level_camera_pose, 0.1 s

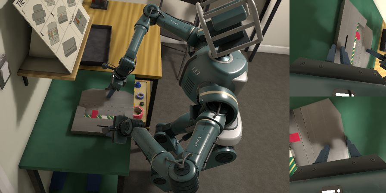R -81 971 982, -37 93 2, 1 -1 100, 56. L -58 954 711, -49 76 42, 2 -47 88, 16. Base. Camera 989, 7 71 70, 99 -10 0
R480743496463593502501499600056 L486739428451576542502453588016 B500500500

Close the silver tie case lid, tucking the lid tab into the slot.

R479743493467594503500497600055 L486742427453579540500455589015
